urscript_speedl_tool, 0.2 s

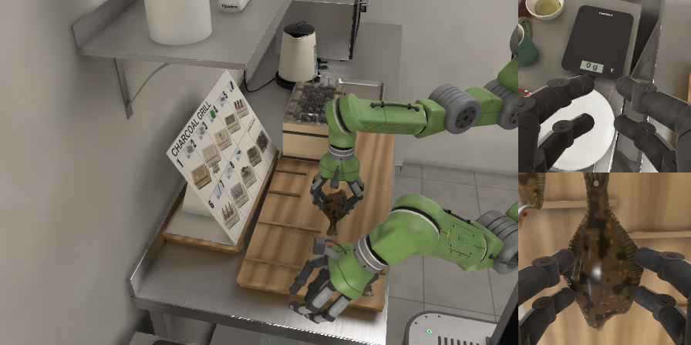R 170 822 906, -1 100 0, -97 -1 25, 47, tips 19 -31 146, 18 32 146, -18 32 146, -18 -34 147. L 63 733 548, -65 76 2, 4 0 100, 16, tips 18 16 147, 18 -16 147, -18 -16 147, -18 16 146. Base. Camera 1866, -1 62 78, 100 2 0

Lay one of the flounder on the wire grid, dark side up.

speedl(in_tool([-0.216, 0.037, -0.099, 0.00, 0.00, 0.00]), a=5) # right
rq_move(190) # right
set_thumb([0.000, 0.000, 0.000]) # right
set_index([0.000, 0.000, 0.000]) # right
set_middle([0.000, 0.000, 0.000]) # right
set_ring([0.000, 0.000, 0.000]) # right
speedl(in_tool([0.000, 0.000, 0.000, 0.00, 0.00, 0.00]), a=5) # left
rq_move(223) # left
set_thumb([0.000, 0.000, 0.000]) # left
set_index([0.000, 0.000, 0.000]) # left
set_middle([0.000, 0.000, 0.000]) # left
set_ring([0.000, 0.000, 0.000]) # left
set_base([0.000, 0.000, 0.00])
